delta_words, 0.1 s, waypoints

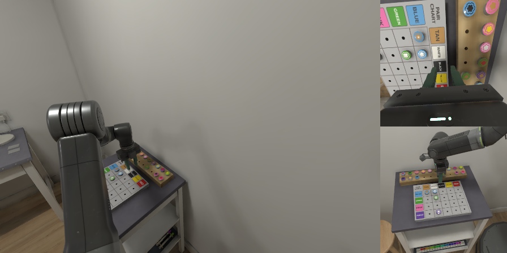R -324 611 648, 0 100 0, 66 0 75, 35. Camera 685, 0 49 87, 100 0 0

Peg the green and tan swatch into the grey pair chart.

R right 42 down 1 away 12 cw 1
